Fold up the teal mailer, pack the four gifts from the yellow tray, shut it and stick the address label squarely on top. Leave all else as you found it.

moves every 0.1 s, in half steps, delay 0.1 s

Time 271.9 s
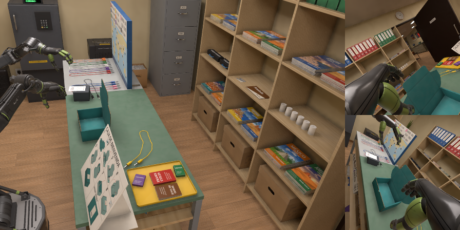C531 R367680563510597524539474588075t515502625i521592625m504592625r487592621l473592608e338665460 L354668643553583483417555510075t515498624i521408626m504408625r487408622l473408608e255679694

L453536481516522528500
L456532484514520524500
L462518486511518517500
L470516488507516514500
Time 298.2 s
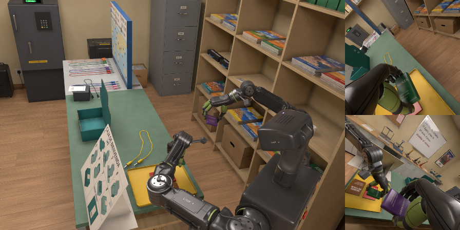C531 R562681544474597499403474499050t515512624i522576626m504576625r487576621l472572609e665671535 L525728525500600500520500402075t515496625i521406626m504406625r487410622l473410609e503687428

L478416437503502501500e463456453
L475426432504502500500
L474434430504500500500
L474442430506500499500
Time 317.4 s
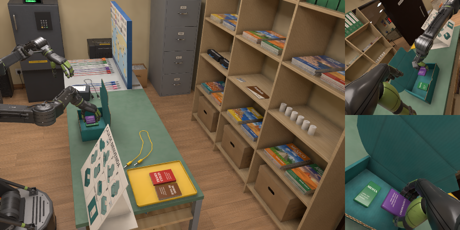C531 R397741612499600499593501536050t514511624i521576625m504576625r488576621l472572609e369680526 L349682647524597491411525538091t515507624i521403627m504398625r487398622l472400605e265676705

R507578496
R502552495e496526506
R498522496
R497504499
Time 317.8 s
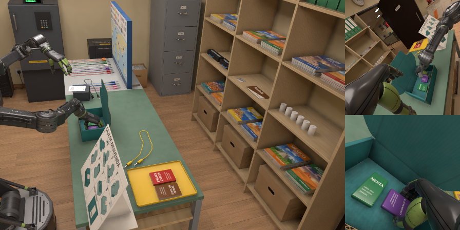C531 R399758613499600500593501536050t514511624i521576625m504576625r488576621l472572609e368690529 L347680647524597489413526541091t515507624i521403627m504398625r487398622l472400605e263676706

hold
hold
hold
hold
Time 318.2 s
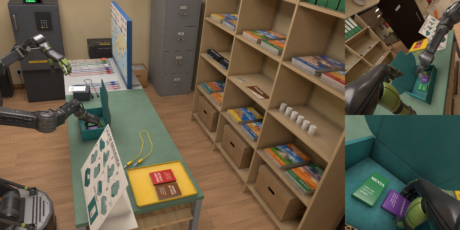C531 R399758613500600500593500536050t514511624i521576625m504576625r487576621l472572609e368690529 L347680648524597489412526541091t515507624i521403627m504398625r487398622l472400605e263676706

Rt503522497r500498500 L500498496
L502500495
hold
L501498497
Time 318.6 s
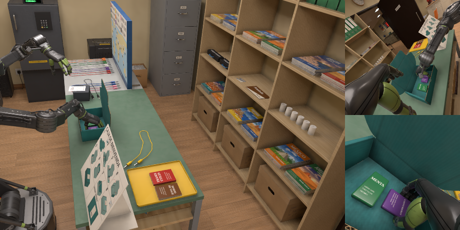C531 R399758613500600500593500536050t514511624i521576625m504576625r487577621l472572609e368690529 L348681647524597489412526541091t515507624i521403627m504398625r487398622l472400605e264676706

hold
hold
R499498498
L498498496
hold
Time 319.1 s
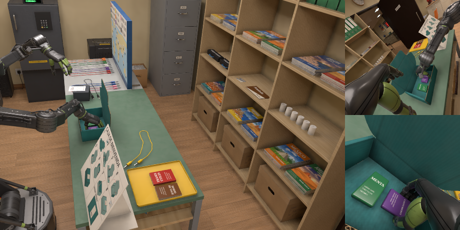C531 R399758613500600500593500536050t515511624i521576625m504576625r487576621l472572609e368690529 L348681647524597489412526541091t515507624i521403627m504398625r487398622l472400605e264676706

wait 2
Rt501512499i500494499m500496499r500499500
Rt500501500i500499500m500499500r500499500
Rt500498500i500502500m500502500r500502500l500502500
Rt500496500i500504500m500504500r500504500l500505500
Rt500493500i500511500m500511500r500511500l500513500
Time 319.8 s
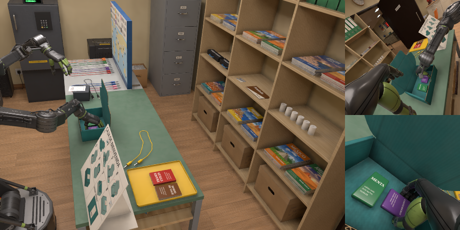C531 R399758613500600500593500536052t515509624i521577625m504577625r487576621l472572609e368690529 L348681647524597489412526541091t515507624i521403627m504398625r487398622l472400605e264676706

Rt500483499i500519500m500519500r500516500l500521497
Rt500488500i500515500m500515501r500515500l501517497
Rt500495500i500509500m500513500r500510500
Rm501508499
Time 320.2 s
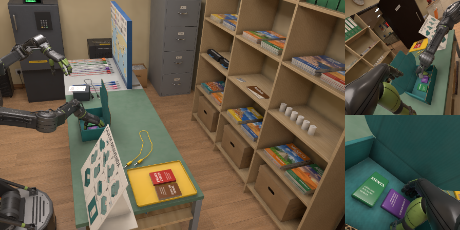C531 R399758613500600500593500536083t515495624i521594625m504593625r487592621l472593608e368690529 L348681647524597489412526541091t515507624i521403627m504398625r487398622l472400605e264676706

Rm501507499l500502499
R499490498m501500500
R496470497t500501500m500497501
R496440496m499496501l500501500
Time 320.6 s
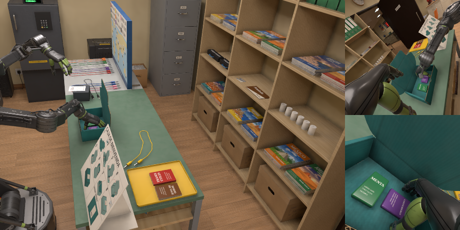C531 R399758613500600500593500536087t515496624i521597625m505601625r487596621l473596606e368690529 L348681647524597489412526541091t515507624i521403627m504398625r487398622l472400605e264676706

R490414494
R481398489500498500500e504442482
R473394482502496499500m500499500
R468400471503490496500
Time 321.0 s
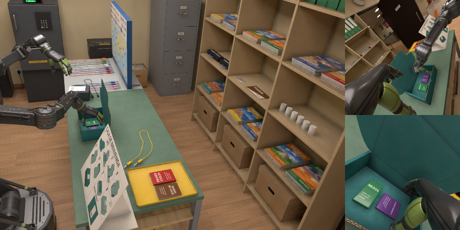C531 R397742612500600500593500536084t515497624i521597625m504597626r487597621l472597606e369681526 L348681647524597489412526541091t515507624i521403627m504398625r487398622l472400605e264676706

R467412461503482496500
R470424453504478496500
R472430449506474495500e486468422
R471428447506472495500
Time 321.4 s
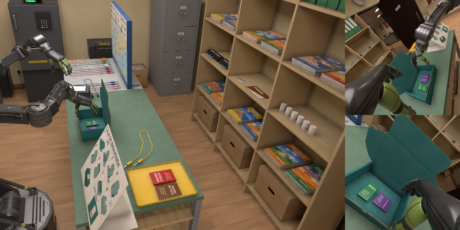C531 R391722605503600503588496547084t515497624i521597625m504596626r487597621l472597606e368672514 L348681647524597489412526541091t515507624i521403627m504398625r487398622l472400605e264676706

R469424442507468492500
R469422437507466492500
R467420434507464492500
R467418434509462491500
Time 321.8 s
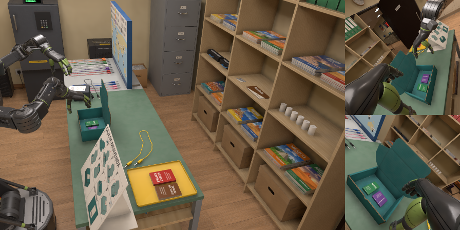C531 R385707593508599510575488565084t515497624i521597625m504596626r487597621l472597606e362667495 L348681647524597489412526541091t515507624i521403627m504398625r487398622l472400605e264676706

R467418434510462493500
R466418432510464493500
R467418434509464491500
R473432446505470493500
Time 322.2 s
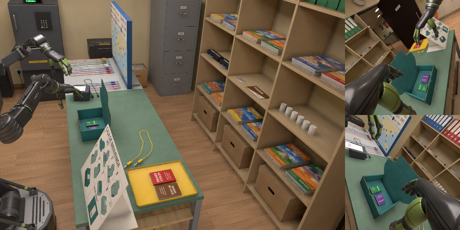C531 R379691581510598518556479580084t515497624i521597625m504596626r487597621l472597606e351667476 L348681647524597489412526541091t515507624i521403627m504398625r487398622l472400605e264676706

R487462473504484498500
Re493492495
hold
R498498501500500500500
